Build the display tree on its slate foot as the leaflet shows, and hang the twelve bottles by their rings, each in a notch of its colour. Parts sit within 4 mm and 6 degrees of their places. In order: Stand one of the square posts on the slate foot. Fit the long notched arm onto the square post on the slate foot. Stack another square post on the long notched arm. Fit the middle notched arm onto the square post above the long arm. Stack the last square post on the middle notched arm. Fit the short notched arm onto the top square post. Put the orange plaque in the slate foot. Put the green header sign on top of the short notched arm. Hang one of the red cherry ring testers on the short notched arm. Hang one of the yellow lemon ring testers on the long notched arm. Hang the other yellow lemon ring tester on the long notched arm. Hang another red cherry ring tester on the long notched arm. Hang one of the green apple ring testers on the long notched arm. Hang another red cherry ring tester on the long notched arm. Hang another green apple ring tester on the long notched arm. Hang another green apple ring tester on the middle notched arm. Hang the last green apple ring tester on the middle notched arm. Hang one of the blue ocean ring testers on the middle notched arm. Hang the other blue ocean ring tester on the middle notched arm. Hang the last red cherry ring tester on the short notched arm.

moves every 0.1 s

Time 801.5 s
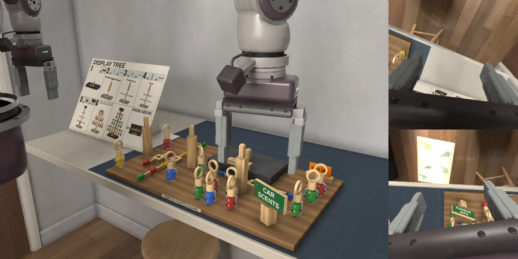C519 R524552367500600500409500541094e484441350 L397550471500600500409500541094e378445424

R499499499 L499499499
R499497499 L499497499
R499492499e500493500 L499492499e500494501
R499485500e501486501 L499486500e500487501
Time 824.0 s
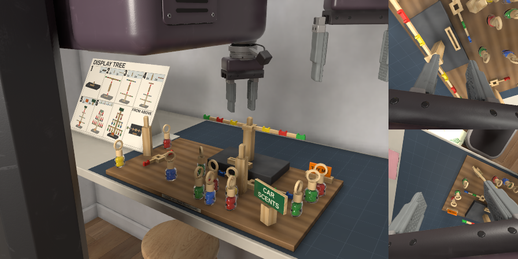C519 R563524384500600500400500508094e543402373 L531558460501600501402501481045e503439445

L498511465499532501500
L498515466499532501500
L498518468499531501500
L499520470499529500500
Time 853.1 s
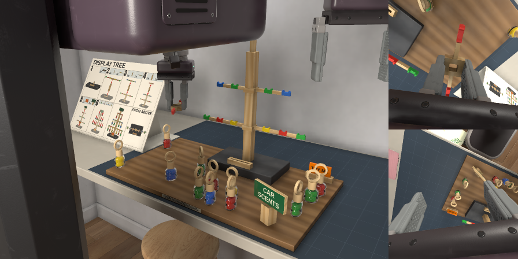C519 R563524384500600499400500508094e543402373 L490559483500600501401500511029e480435467

L528445494499476500500
L530445494499476500500
L532446493499476500500
L536450492499476501500
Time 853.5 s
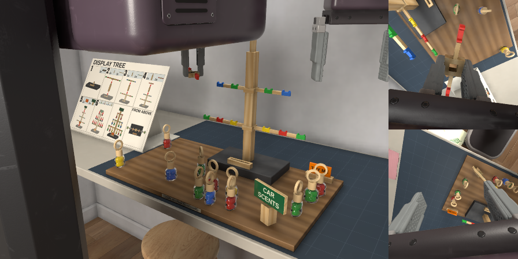C519 R563524384500600499400500508094e543402373 L502536479501600501403501476029e480417456

L541454492499476501500
L547458491499476500500
L551464489499476500500
L551469489499477500500
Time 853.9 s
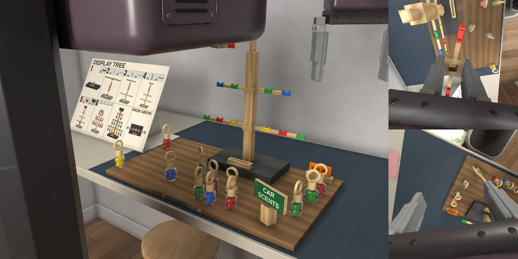C519 R563524384500600500400500508094e543402373 L520517475500600501417500444029e483409447

L549473490500479500500
L541479492500483499500
L530487494500487499500
L518497497500492499500
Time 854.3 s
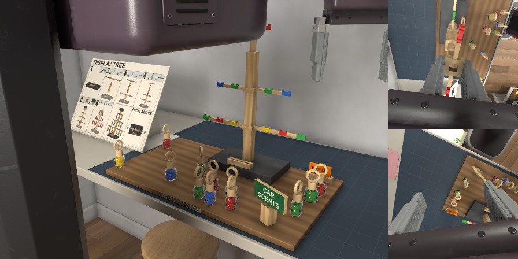C519 R563524384500600500400500508094e543402373 L536508472500600501435500424029e489410443

L509507499500495500500
L504509500500497500500
hold
hold
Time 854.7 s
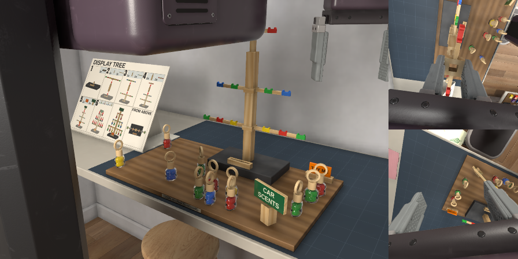C519 R563524384500600500400500508094e543402373 L538510471500600501438501421029e491412443

hold
L502504500
L503509501499499500500
L503512501
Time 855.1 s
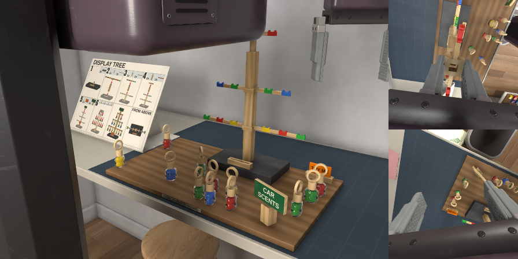C519 R563524384500600500400500508094e543402373 L538513471500600500439500421029e491413444

L502513501500500500500
L502516501
L502518500
L502516500
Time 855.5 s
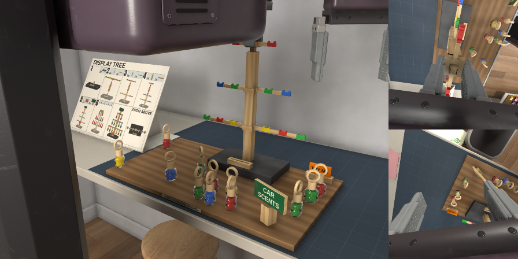C519 R563524384500600500400500508094e543402373 L538519471500600500439500421029e493417445

L501512500
hold
L502502500
hold
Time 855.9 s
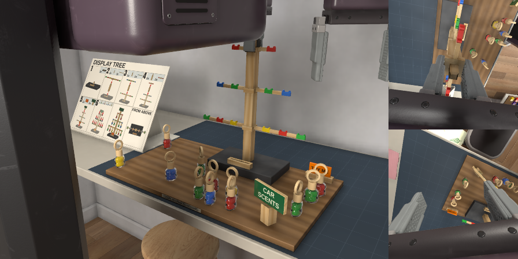C519 R563524384500600500400500508094e543402373 L538521471500600500439500421029e494418445

hold
R505505505500501500478 L502501501500500500517
R508510511501503500500
R512518520501505500500
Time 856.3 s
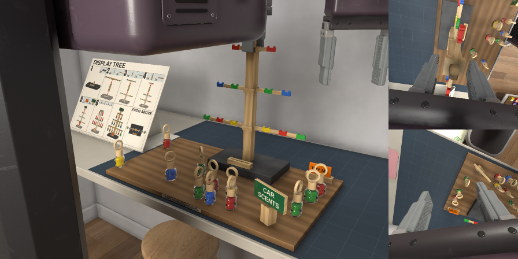C519 R564527387500600500401500511072e545404374 L538521471500600500439500421046e494419446

R516525529501507500500 L502499500
R519532536501509500500 L502494500500502500500
R521536541502511500500 L501487500500505500500
R522538542503512500500 L499479501500510501500
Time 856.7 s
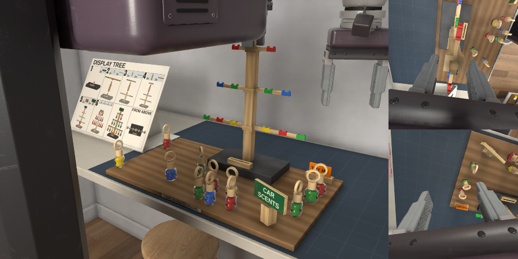C519 R572541403500600501403499525072e554416386 L538517471501600500435501424046e493417445

R523538542503511499500 L495475501500514501500
R523537543503511499500 L485480502500518500500
R522538543503512499500 L474490504499521500500
R522538543502512498500 L461500506499525501500
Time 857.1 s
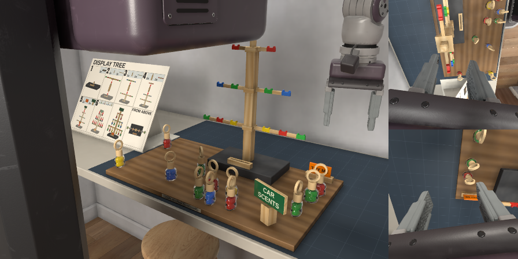C519 R581556421501600504409499541072e561434398 L529511473501600500416501445046e487409444

R522538544502511498500 L451506508500528501500
R520538543503511499500 L446508508500530501500
R516537541503510499500 L443508508500531501500
R506536535503509498500 L443509507500532501500
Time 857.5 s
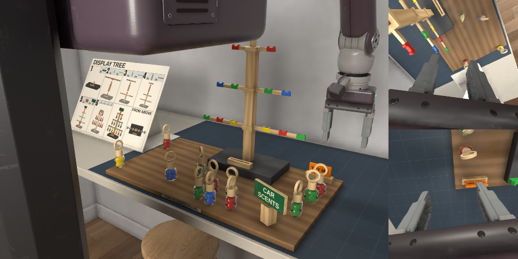C519 R589572439503600505416500555072e563454408 L506514476501600500401501487046e475403446

R496533529502507498500 L443509507500532501500
R488529523502505499500 L443509508500532502500
R484524519502504499500 L443508508501532502500
R486519514 L443508508501532501500
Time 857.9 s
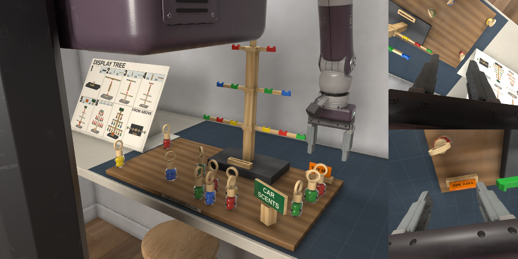C519 R583584448505600506421500561072e559468414 L481517480501600500406501534046e463401449

R490513508501502500500 L443509507500532501500
R496507504 L443509507500532502500
L443508508501532502500
L443508508501532501500
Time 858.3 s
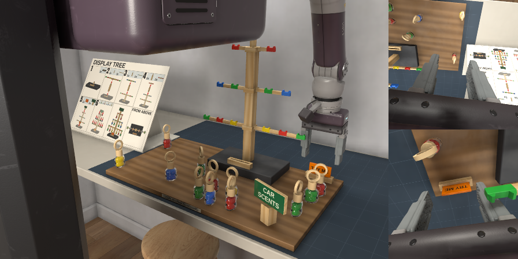C519 R581586450505600506422500562072e557472415 L456521483501600500432501574046e451401454

L444508507501531501500
L450508507500527502500
L459507506500523502500
L472504504501516502500
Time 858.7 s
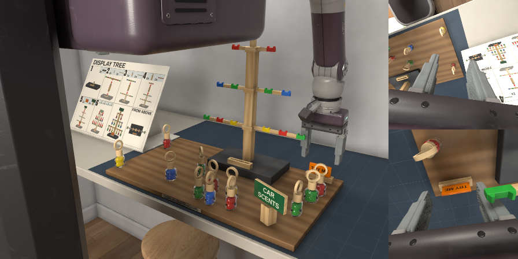C519 R581586450505600507421500562072e557472415 L436524486502600500464501593046e438403458

L482502503501510502500
L492501501500505502500
hold
hold
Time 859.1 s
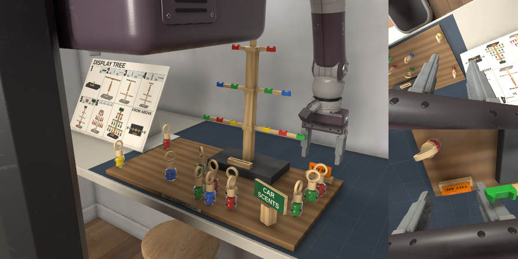C519 R581586450505600507421500562072e557472415 L433524486500600500470500596046e436403458

hold
R501505501
R500510503
R501516504
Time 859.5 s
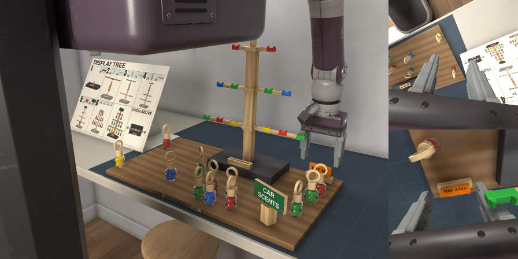C519 R581589450505600506421500562072e556474415 L433524486500600500470500595046e436403458

R502520503
R502519502501500500500
R501513501
R501507500
